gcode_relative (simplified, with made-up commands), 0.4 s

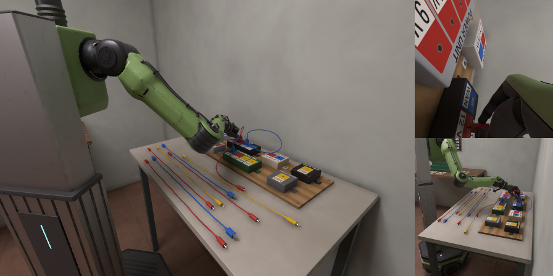R 514 -527 875, 29 -72 -63, 95 31 9, 1, tips 13 36 124, 17 58 126, 6 45 63, -10 38 58. Base. Camera -501 -531 1258, 92 17 -36, 17 -99 -2

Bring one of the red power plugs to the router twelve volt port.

G91 G1 X-1.8 Y-0.4 Z-4.0 A0.0 B-0.1 C0.2 S0.1
